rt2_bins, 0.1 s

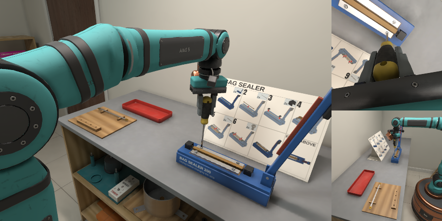R 609 -185 218, -1 -1 -100, -48 88 -1, 31. Base. Camera -42 -281 518, 85 32 -42, 36 -93 2

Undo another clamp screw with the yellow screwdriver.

0 128 128 128 128 128 170 254 128 128 128
